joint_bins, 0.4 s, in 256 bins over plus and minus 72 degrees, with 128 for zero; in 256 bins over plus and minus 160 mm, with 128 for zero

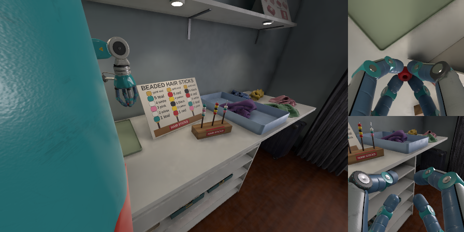R joints 3 29 -71 108 -88 -40 -123, 320 -28 147, 85 53 0, 38 -61 -70, 30, tips 0 -22 123, 22 0 123, 0 21 123, -22 0 123. L joints -36 67 32 114 -108 92 98, 209 598 214, 1 4 -100, -12 99 3, 12, tips 0 11 123, 13 0 123, 0 -14 123, -12 0 123. Torso joints 566. Base. Head 58 28. Camera 123 77 408, 47 75 -47, 85 -53 0

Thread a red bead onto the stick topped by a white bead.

128 128 128 128 128 128 128 59 128 128 128 128 128 128 128 128 128 128 128 128 160 142 101 131 135 132 134 0 128 128 128 128 128 128 128 128 128 127 128 128 128 128 128 128 128 128
